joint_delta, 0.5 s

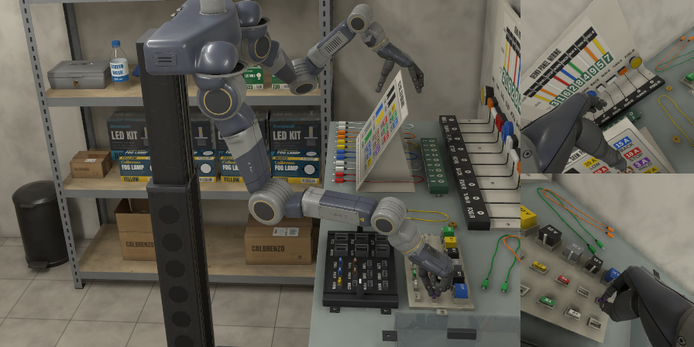R joints 0 24 22 69 4 -56 -20, 580 -300 23, 0 0 -100, 100 -6 0, 0, tips 15 40 124, 17 54 126, 6 43 66, -10 40 59, -21 40 53. L joints 56 58 -49 105 46 -98 19, 510 302 322, 0 0 -100, -100 0 0, 96, tips 15 12 123, 21 -106 124, 4 -106 125, -13 -107 122, -28 -104 102. Torso joints 730. Base. Camera 406 -1758 1035, -14 89 -43, 99 13 -5

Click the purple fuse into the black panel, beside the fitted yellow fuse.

R467465527614498436517500t502520492i504478489m500501497r500501498l500501498 L500500500501500499500500 B500500500
